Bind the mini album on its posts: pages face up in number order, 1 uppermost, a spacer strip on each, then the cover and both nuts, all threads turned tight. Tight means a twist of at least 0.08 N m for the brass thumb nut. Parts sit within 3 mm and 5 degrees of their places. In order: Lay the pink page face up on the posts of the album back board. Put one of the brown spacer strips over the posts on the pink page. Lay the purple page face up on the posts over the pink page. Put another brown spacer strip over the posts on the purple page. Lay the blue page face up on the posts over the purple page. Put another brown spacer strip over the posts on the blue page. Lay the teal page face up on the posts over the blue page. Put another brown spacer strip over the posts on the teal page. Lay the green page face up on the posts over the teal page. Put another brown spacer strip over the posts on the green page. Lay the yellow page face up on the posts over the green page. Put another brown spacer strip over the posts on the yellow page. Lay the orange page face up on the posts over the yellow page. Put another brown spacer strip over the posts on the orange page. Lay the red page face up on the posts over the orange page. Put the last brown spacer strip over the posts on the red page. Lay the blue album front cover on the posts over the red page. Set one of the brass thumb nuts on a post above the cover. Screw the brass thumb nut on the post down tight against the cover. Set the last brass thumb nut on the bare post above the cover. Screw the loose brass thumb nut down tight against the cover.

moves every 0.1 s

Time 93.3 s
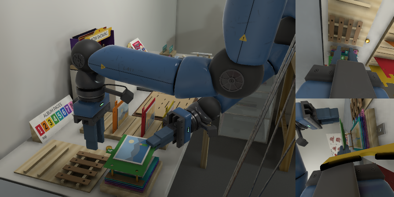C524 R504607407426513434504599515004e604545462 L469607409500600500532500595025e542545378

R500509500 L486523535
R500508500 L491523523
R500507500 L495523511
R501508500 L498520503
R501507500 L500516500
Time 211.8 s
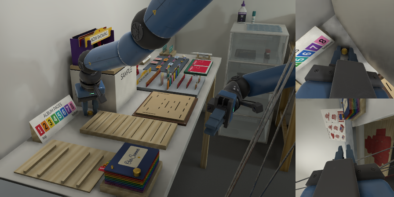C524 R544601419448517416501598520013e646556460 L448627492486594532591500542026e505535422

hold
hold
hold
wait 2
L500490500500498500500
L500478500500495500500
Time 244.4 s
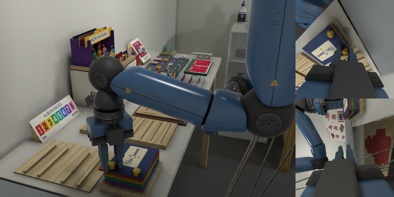C524 R544601419448517416501598520013e646556460 L482611391500600500415500448025e559563372

L500499500500447500500
L500499500500459500500
L500500500500481500500
L500500500500495500500
hold
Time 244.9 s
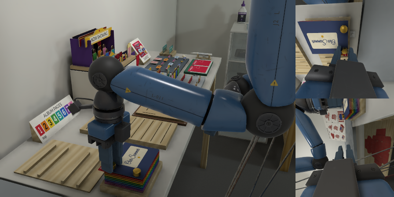C524 R544601419448517416501598520013e646556460 L482611391500600500449500414025e559563372

L500500500500501500484
hold
L500500500500500500500
hold
hold
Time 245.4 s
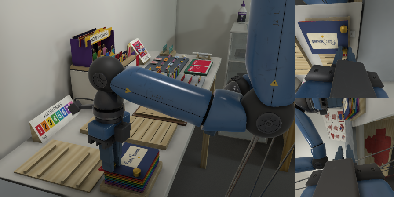C524 R544601419448517416501598520013e646556460 L482611391500600500448500414017e559563372

hold
L500499500500512500500
L500499500500534500500
L500500500500549500500
L500500500500553500500
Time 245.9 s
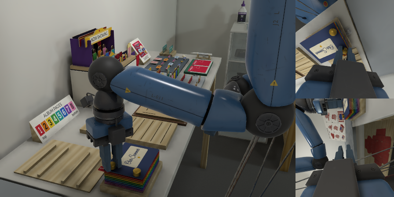C524 R544601419448517416501598520013e646556460 L482611391500600500411500454017e559563372

L500499500500553500500
L500499500500553500500
L500500500500554500500
L500500500500554500500
L500500500500554500500
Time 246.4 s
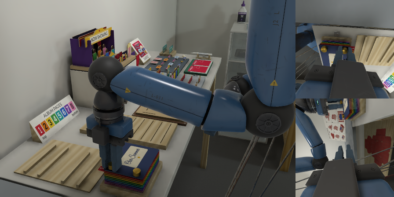C524 R544601419448517416501598520013e646556460 L482611391500600500415500552017e559563372

L500500500500554500500
L500500500500553500500
L500500500500553500500
L500500500500553500500
L500500500500554500500
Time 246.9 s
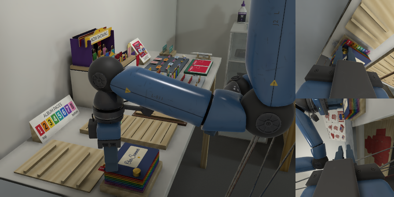C524 R544601419448517416501598520013e646556460 L482611391500600500500500600017e559563372

L500500500500554500500
L500500500500553500500
L500500500500553500500
L500500500500554500500
L500500500500554500500
